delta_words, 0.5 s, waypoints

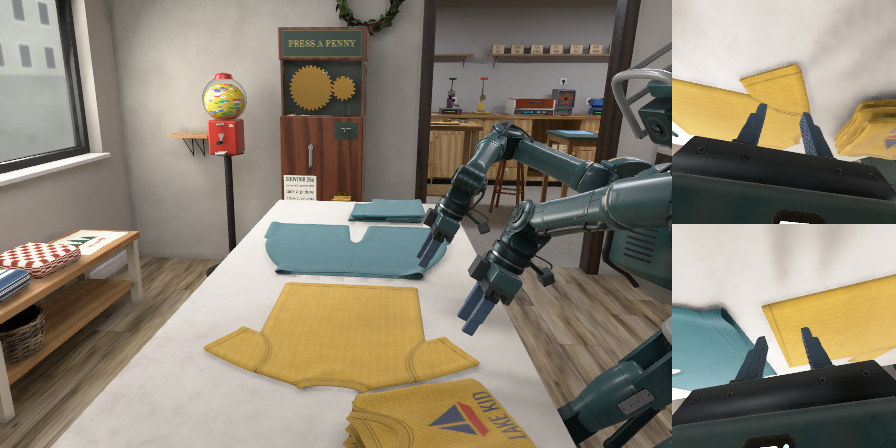R 208 400 1122, -44 90 4, -9 0 -100, 47. L 238 410 820, -45 89 4, -10 0 -100, 47. Base. Camera 1296, 0 27 96, 100 0 0

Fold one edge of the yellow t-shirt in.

R left 23 down 57 away 2 tipaway 1 tipleft 4 close 3 L left 1 down 48 away 6 tipleft 4 close 3 B500500500
